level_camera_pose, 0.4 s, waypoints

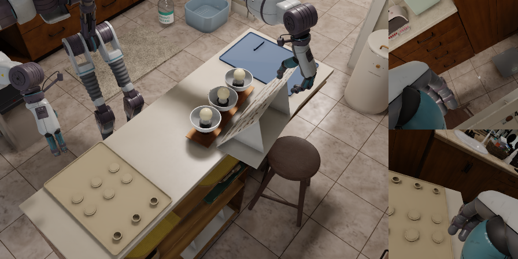R -484 1061 809, 0 100 1, 37 1 -93, 63, tips 21 16 153, 34 99 155, 9 100 155. L 345 959 1004, -32 92 22, -76 -38 53, 50, tips 21 -23 153, 30 -93 154, 6 -93 154. Camera 1267, 0 78 63, 100 0 0
R379765452500600501537501407063t500500500i500500500m500500500 L586740501468592522424462553050t500500500i500500500m500500500

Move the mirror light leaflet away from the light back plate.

R379765453500600501537501407063m500501499 L587742502469593521424463553050t500501500m500501500
